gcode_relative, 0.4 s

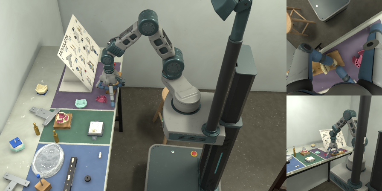R 489 -126 7, 1 -5 -100, 96 27 -1, 18, tips 0 -18 127, 124 0 138, 0 18 127, -124 0 138. Base. Camera 191 1115 1221, 6 -71 -70, -99 -10 2

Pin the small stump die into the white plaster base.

G91 G1 X0.2 Y0.0 Z-0.5 A0.0 B0.0 C0.0 S6.3
M100 (thumb) 0.0 5.7 0.0
M100 (middle) 0.0 -6.0 0.1
